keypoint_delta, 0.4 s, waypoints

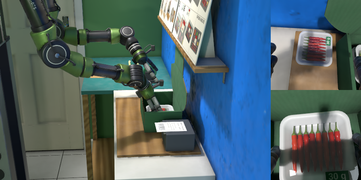R 106 663 1373, 51 86 3, 6 0 -100, 118, tips 0 -68 146, 12 67 147, -12 67 147. L 94 564 1564, 61 79 2, 2 0 -100, 126, tips 0 75 145, 12 -74 147, -12 -73 147. Base. Camera 724, 0 38 92, 100 0 0

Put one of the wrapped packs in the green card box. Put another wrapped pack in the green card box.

R500479501499500506500500492t500496500i500504500m500504500 L535582530490507500490507500t500500500i500501500m500500500 B500500500
